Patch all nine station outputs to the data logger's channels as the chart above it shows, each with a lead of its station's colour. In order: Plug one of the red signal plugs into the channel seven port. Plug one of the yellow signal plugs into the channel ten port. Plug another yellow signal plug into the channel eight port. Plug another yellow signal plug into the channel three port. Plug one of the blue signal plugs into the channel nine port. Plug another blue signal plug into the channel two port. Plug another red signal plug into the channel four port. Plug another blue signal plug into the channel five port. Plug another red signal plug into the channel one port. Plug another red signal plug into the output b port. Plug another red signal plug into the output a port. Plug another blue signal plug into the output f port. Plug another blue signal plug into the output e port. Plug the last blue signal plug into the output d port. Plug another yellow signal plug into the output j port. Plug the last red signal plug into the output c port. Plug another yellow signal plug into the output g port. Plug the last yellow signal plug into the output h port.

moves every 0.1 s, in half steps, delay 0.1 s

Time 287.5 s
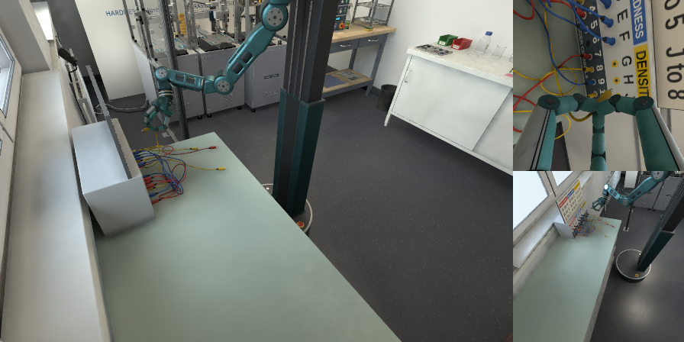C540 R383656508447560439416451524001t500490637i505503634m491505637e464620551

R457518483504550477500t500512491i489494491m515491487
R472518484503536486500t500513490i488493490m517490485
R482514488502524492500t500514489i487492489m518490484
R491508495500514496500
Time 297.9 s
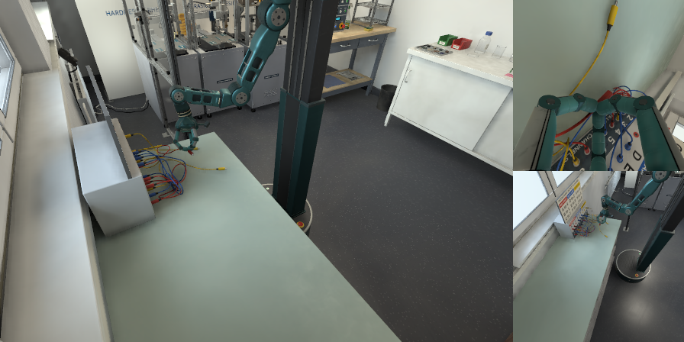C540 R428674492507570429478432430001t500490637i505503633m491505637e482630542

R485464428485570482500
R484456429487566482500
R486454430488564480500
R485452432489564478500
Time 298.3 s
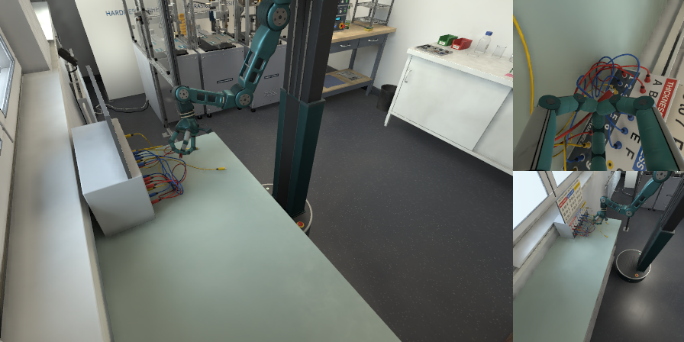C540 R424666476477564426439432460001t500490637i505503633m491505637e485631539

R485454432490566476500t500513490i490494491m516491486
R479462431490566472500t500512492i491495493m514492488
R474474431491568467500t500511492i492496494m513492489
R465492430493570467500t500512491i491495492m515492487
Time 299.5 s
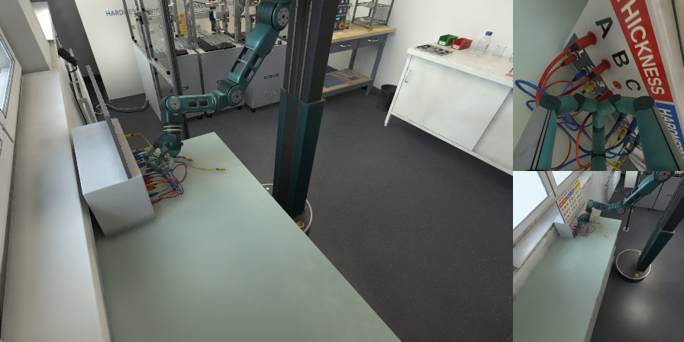C540 R407661446445577468423469556001t500490637i505503634m491505638e475618517

hold
hold
R497500498
R493500496502502501500
R490500494
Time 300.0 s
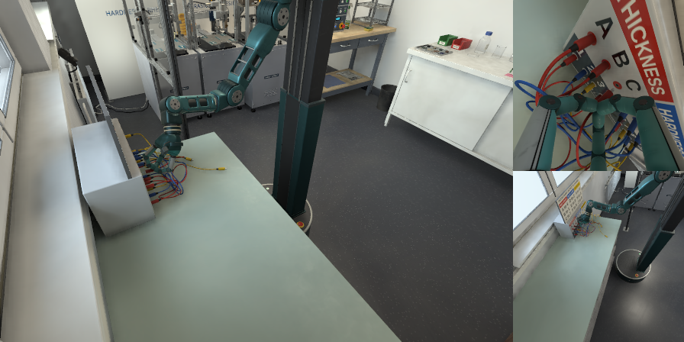C540 R407661446445577468423468556001t500490637i505503634m491505638e475618517

R491502495501502498500
R491502495501502498500
R491500495
R491498495
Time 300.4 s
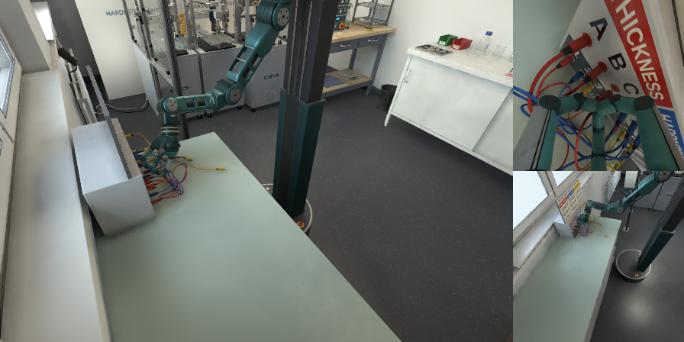C540 R405662445445578469424468557001t500490637i505503634m491505638e473615515

R491498495
R488498493t500513491i490494492m515491487
R486498492t500514490i489494491m516490485
R483496490t500515488i487493489m518490483
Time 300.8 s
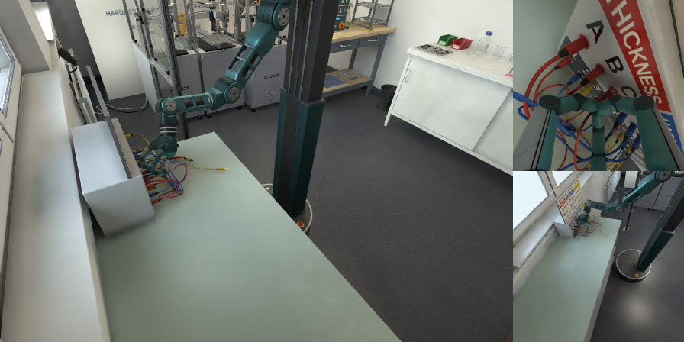C540 R404662444445578470424468557001t500490637i505503634m491505638e471614514

R481496489
R478496490t500515489
R478496490
R483498490
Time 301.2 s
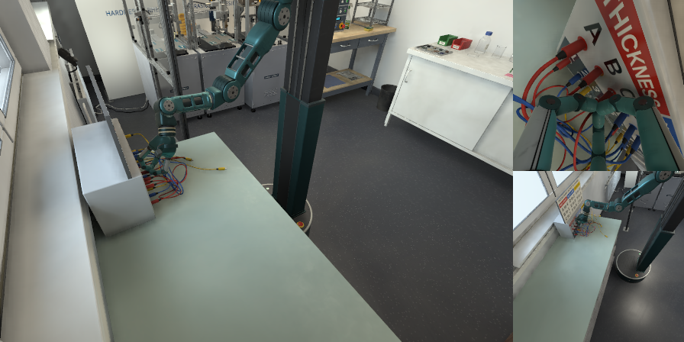C540 R403661443445578470424468556001t500490637i505503633m491505638e470612513

R486498492
R491498495
R494498499
R498500499
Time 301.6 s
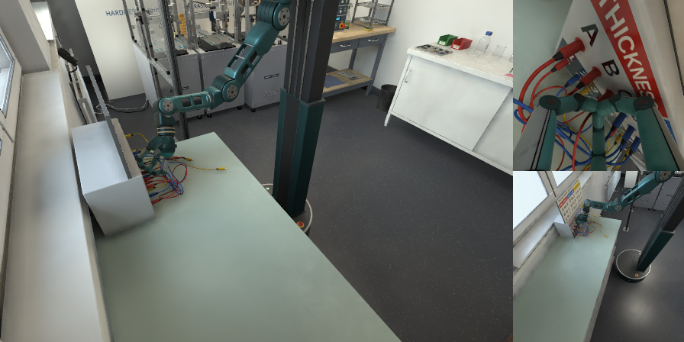C540 R402661443445578470424468556001t500490637i505503634m491505638e470612513

hold
R500498500
hold
Rt500514490i489493491m517490485
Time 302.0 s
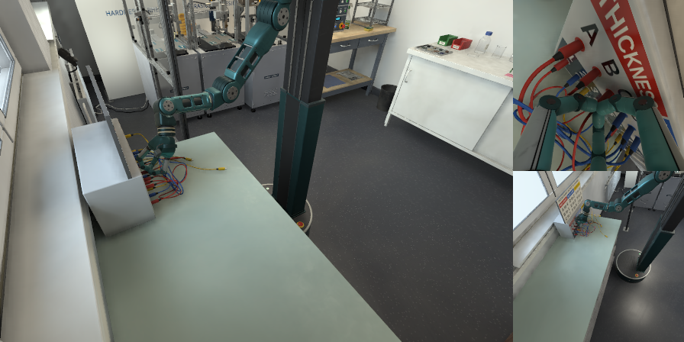C540 R402661443445578469424468557001t500490638i505503634m491505638e471613514

Rt500511492i492495494m514492489
R500500500t500510492i493496494m512493489
R502500501t500503495i499500498m505497493
R503500502t500495498i507504501m497502497
Rt500492499i511506503m493504499
Rt500491501m493504500
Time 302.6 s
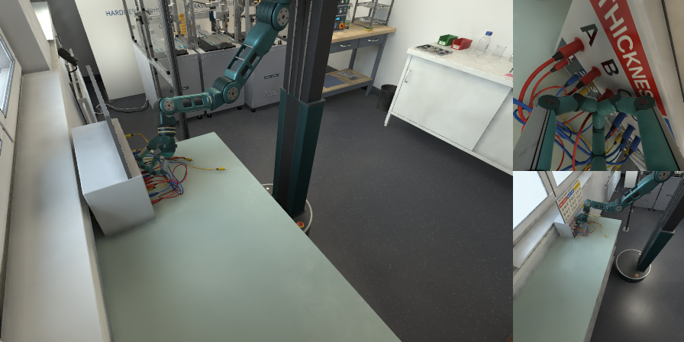C540 R402661443444577469424468557002t500489636i506503633m491505636e471613514

Rt500493501
Rt500495501
Rt500497500
R505500503t500492500i505503500m495503500
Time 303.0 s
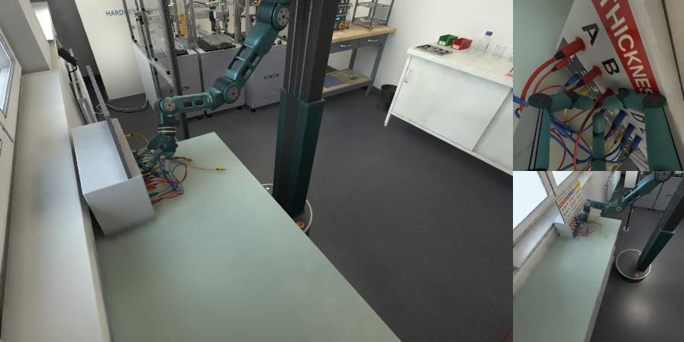C540 R403661443445577469424468557020t500481636i515509637m484509636e471613514

R512496507t500490500i507504500m494503500
R517486510t500490500
R521476512i503502500
R523472520498512495500t500501500
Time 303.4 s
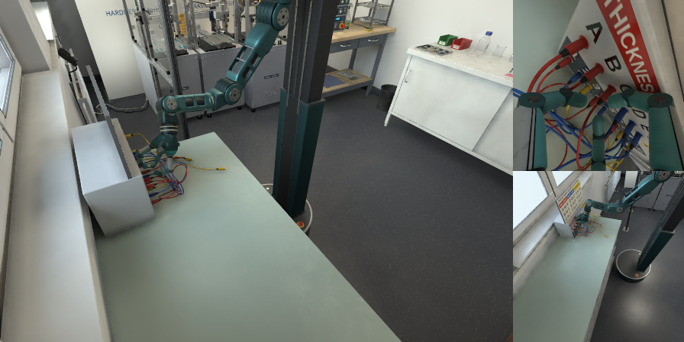C540 R405660445445577469424468557035t500472636i521512637m479512636e473616516

R525470532495528484500t500504500
R527470563490544472500t500505500
R529476596488558464500
R532498616487564461500
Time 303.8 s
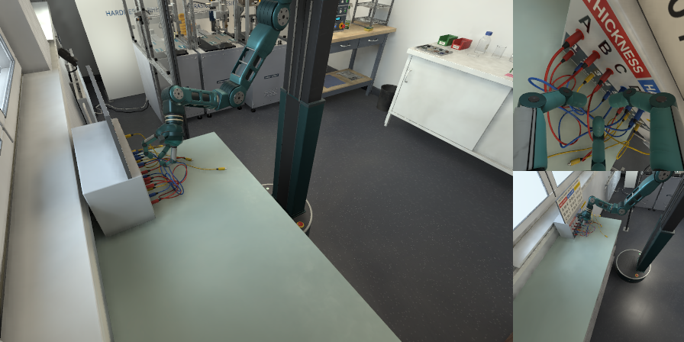C540 R411653453449583477434479572035t500473636i522513637m478513636e477621520

R534524624488566459500
R532552619488564459500
R530572611489560462500
R526584597490554465500
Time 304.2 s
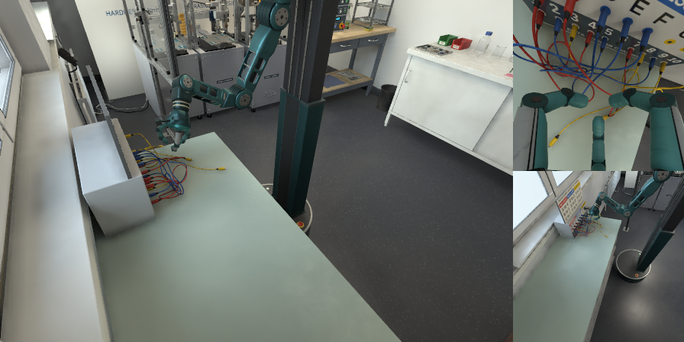C540 R419658479468594489473502596034t500475636i522513637m478513636e485630534

R522588588491552467500
R518580570492546473500
R511570550492540477500
R507554529494532483500
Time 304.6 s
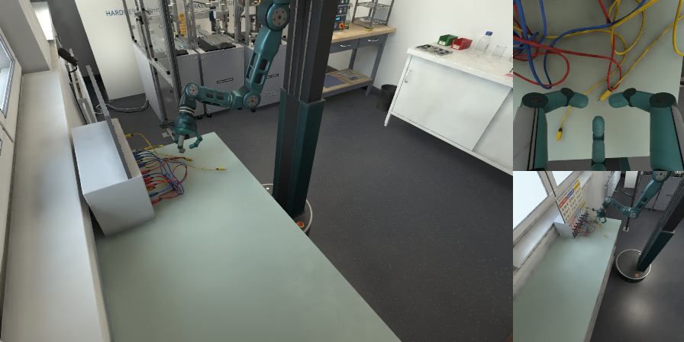C540 R424676498488599490514512598034t500475636i522513637m478513636e494635545

R504536514494522490500
R500518504497510496500
hold
R500500500500500500500
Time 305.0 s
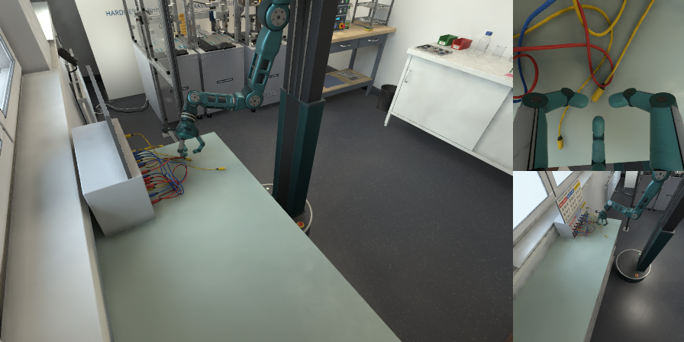C540 R426685503495599487532514594034t500475636i522513637m478513636e496636547

hold
hold
R497520498502502501500
R496536495502504501500
R497536496
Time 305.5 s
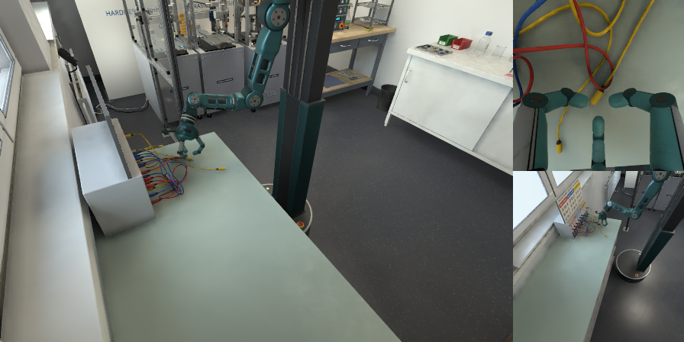C540 R425688502495599487533514593034t500475636i522513637m478513636e496636547

R498526499
R500518500
R500514500t500502500i497499500m502499500
R500510500t500504500i496497500m504498500
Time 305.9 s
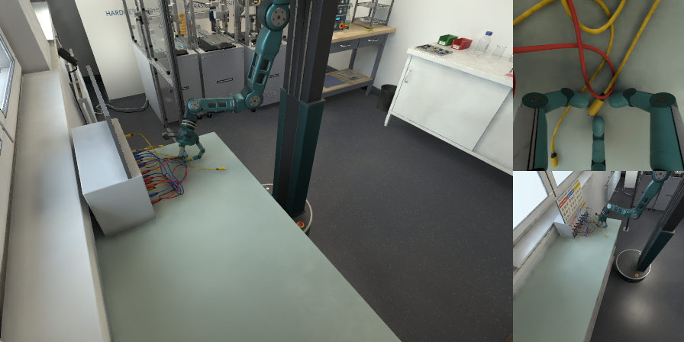C540 R425694502495599487533514593034t500475636i522513637m478513636e496636547

R500508500
Rt500504500i496498500m504498500
Rt500503500i496498501m503498501
R502502501t500503500m503498501
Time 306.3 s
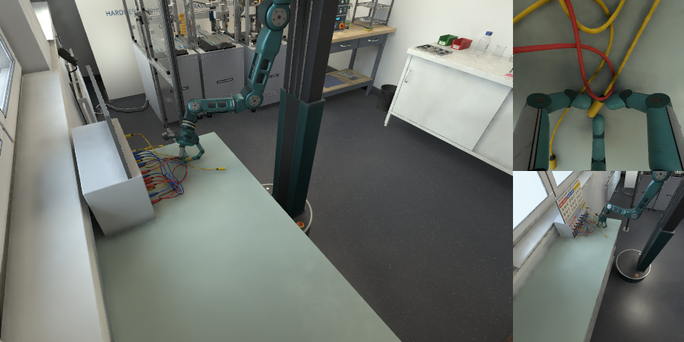C540 R425694502495599487533514593024t500479636i517510636m482510635e496636547

R502496501t500503500i497498501m503498501
R500492500t500504500i496498500m504498500
R500490500t500504500i496497500m504498500
R500492500t500499500i495497500m504498500
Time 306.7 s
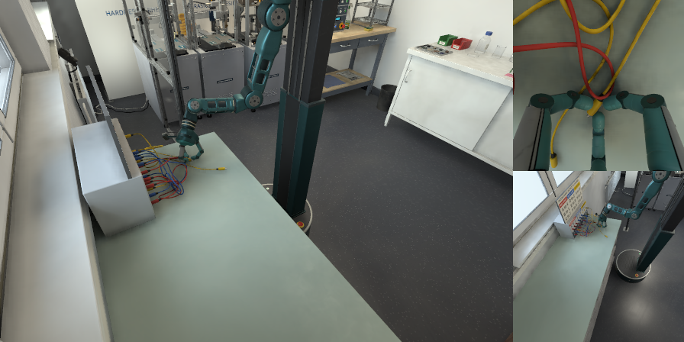C540 R425693502495599487533514593016t500483637i514508637m486508636e496636547

Ri500500499m504497500
Rm505497499
Rm505497499
Rt500503499i497498499m502499499
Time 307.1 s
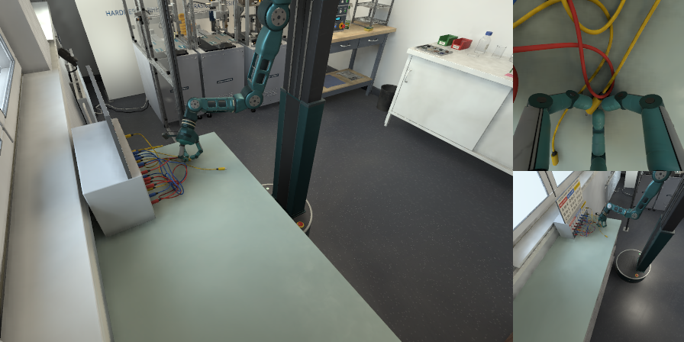C540 R425692502495599487533514593014t500481637i513507636m490506637e496636547

R501498507500488500500t500506497i493496497m503498496
R502498517500474500500t500508496i491495495m506497494
R513498530498462499500t500508495
R527498542498452499500i495497497
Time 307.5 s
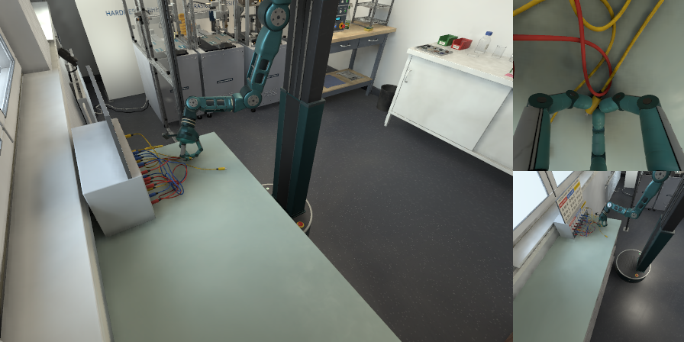C540 R426692505497599487521514597010t500481638i509505635m491505635e495635547

R543500547500450500500i497498498m504497497
R557502545501452498500i499499500m504496496
R557504537501462498500i497498498m506497496
R548506524501472498500
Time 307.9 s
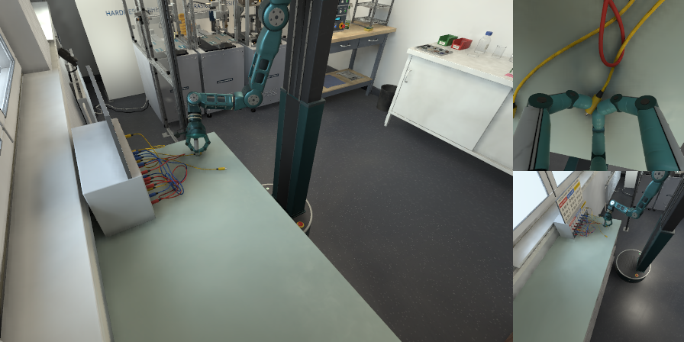C540 R436692514502599486485514598008t500481638i506504633m491505635e497636550

R535508515501480498500
R523506508501488498500
R511506504501494498500
hold
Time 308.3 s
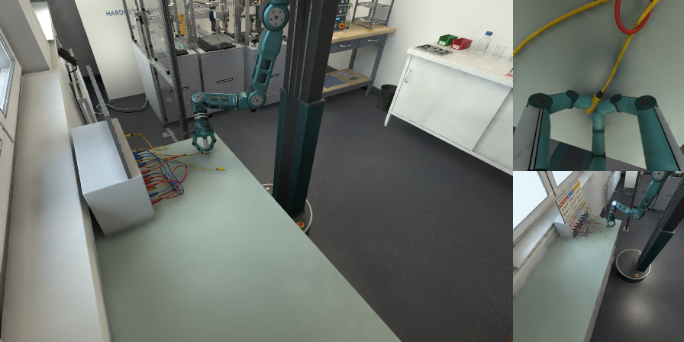C540 R443693517503599486472514595008t500481638i506503632m491505635e501637551

hold
R502502501t500504497i499499499m503498498
R500500500500500500500t500501500i499500500m501500500
Rt500499500i501500500m499500500
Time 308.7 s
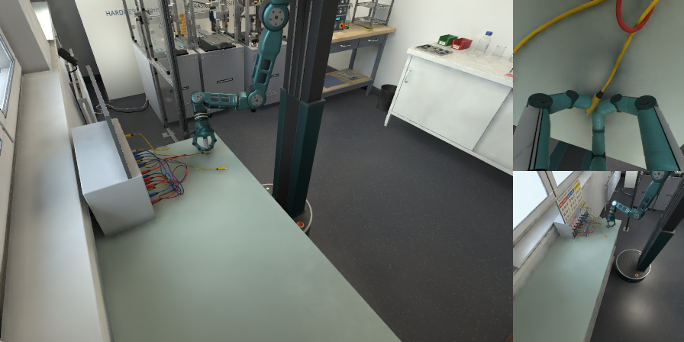C540 R443693517504599486471514595008t500480638i506504633m491505635e501637551

Rt500498500i502501500m498501500
Rt500497500i502501500m498501500
Rt500497500i503502500m497502500
Rt500495500i509505502m492505501
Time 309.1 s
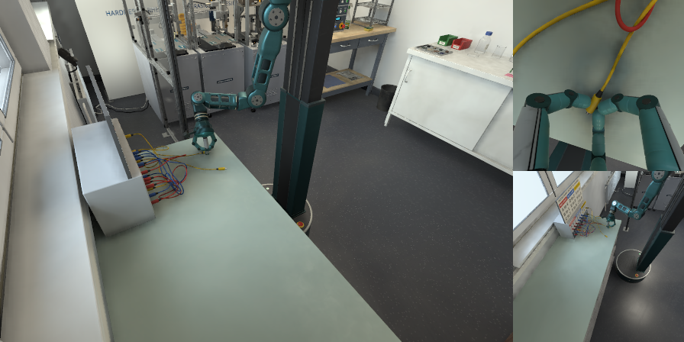C540 R443693517504599486471514595012t500478638i508504633m490506635e501637551

Rt500498499i510506503m492505501
Rt500501499
Ri505503502
hold
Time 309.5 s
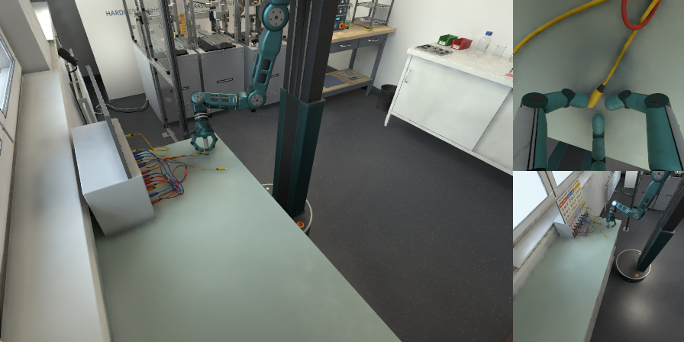C540 R443693517504599486471514595026t500476637i517510635m482510636e501637551

hold
hold
hold
R500490500t500504500i497498501m503498501
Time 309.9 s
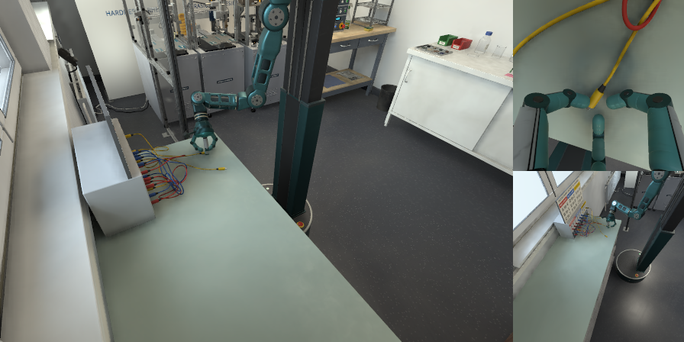C540 R443693517504599486471514595027t500477637i519511636m481511636e501637551

R500478500t500505498i496498498m504498498
R500468500t500509495i490494494m510494494
R500460500499498502500t500512492i485492489m515492489
R501462498497488514500t500499501i500500501m500500501
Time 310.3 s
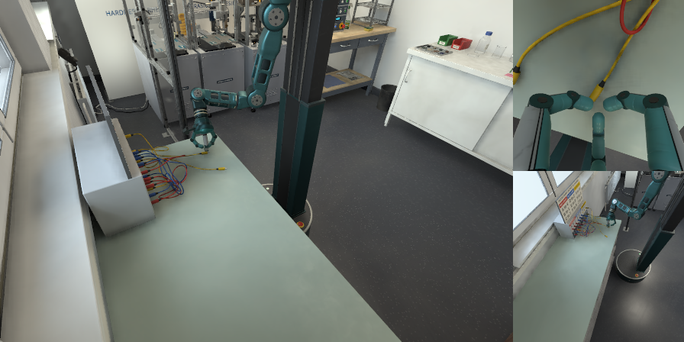C540 R443688517503599486471515595013t500484634i512507633m488507633e501637551

R499466497494472531500t500495504i506504505m494504505
R493464492492456544500
R489464487491446552500
R479472484493440558500
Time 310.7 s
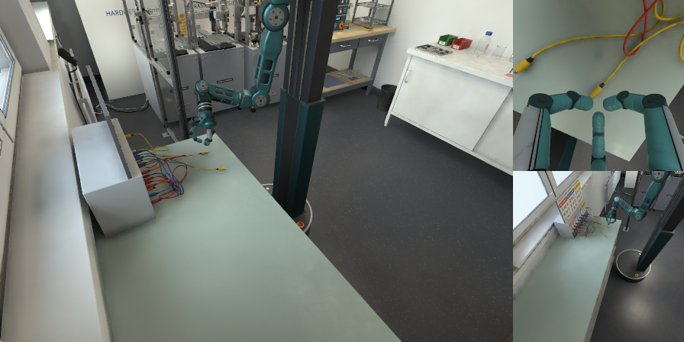C540 R441679516482596479445508583018t500482636i515509636m485509636e505638552

R472482480494434556500
R468494480496432553500
R465502481497432551500
R465506481497434546500
